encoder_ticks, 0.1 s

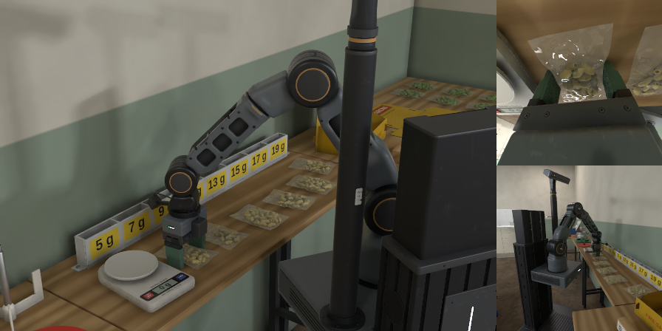R joints -65 26 110 0 44 27, 244 390 12, 0 0 -100, 61 -79 0, 70. Torso joints 386. Base. Camera -973 732 758, 85 -34 -39, -37 -93 0
1312,2345,3294,2048,2553,2359,70,386,0,0,2048

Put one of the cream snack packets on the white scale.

1312,2336,3293,2048,2562,2362,70,386,0,0,2048
